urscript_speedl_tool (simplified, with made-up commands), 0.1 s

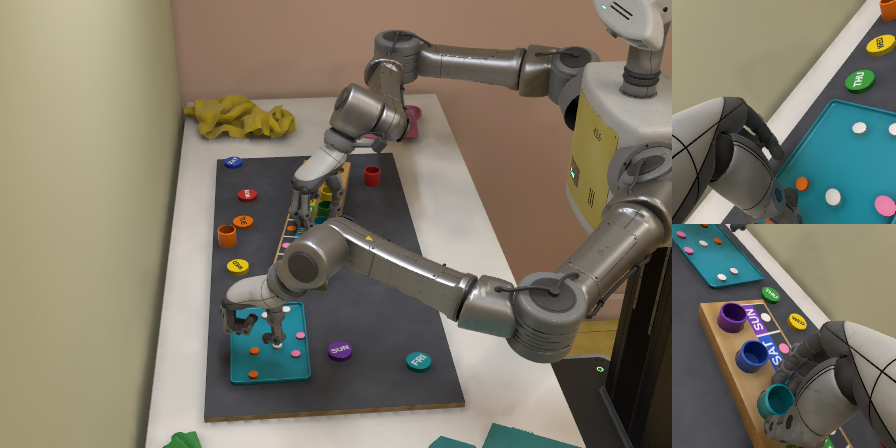R -27 953 1497, 9 100 -1, -88 7 -48, 32, tips 14 25 134, 26 74 136, 6 74 136, -11 44 66. L -134 962 1154, -5 100 2, 94 5 -35, 20, tips 16 -25 122, 17 -76 123, 7 -47 80, -11 -43 71. Base. Camera 1015, 0 54 84, 100 0 0

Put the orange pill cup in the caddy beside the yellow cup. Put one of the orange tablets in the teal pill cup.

right: speedl(in_tool([0.003, 0.005, -0.081, -0.32, -0.22, 0.00]), a=5)
right: rq_move(150)
right: set_thumb([-0.005, -0.023, 0.000])
right: set_index([0.000, 0.035, -0.004])
right: set_middle([0.000, 0.034, -0.005])
right: set_ring([0.000, 0.000, 0.000])
left: speedl(in_tool([-0.004, 0.000, 0.005, 0.00, 0.00, 0.00]), a=5)
left: rq_move(206)
left: set_thumb([0.000, 0.000, 0.000])
left: set_index([0.000, 0.000, 0.000])
left: set_middle([0.000, 0.000, 0.000])
left: set_ring([0.000, 0.000, 0.000])
set_base([0.000, 0.000, 0.00])
